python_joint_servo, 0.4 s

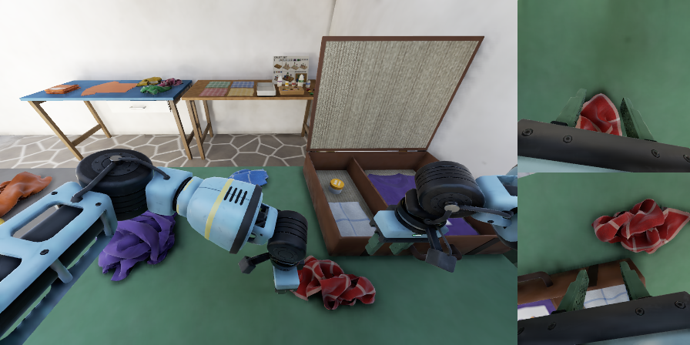R joints 125 70 -110 131 -90 82 -120, 361 -302 962, -1 1 -100, -1 100 1, 50. L joints 108 2 -108 106 83 -74 17, 332 -56 866, -1 0 -100, 100 5 -1, 54. Torso joints 453. Base. Head 0 41. Camera 170 -1 1375, 75 0 -66, 0 -100 0
right.servo_j([2.180, 1.215, -1.915, 2.291, -1.572, 1.425, -2.090])
right.gripper.move(0.050)
left.servo_j([1.884, 0.039, -1.877, 1.842, 1.442, -1.284, 0.305])
left.gripper.move(0.054)
torso.move(0.453)
base.move(0.000, 0.000, 0.000)
head.move(-0.001, 0.722)

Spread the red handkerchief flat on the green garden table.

right.servo_j([2.180, 1.220, -1.914, 2.287, -1.571, 1.429, -2.098])
left.servo_j([1.805, -0.033, -1.916, 1.731, 1.383, -1.248, 0.297])
head.move(-0.001, 0.724)
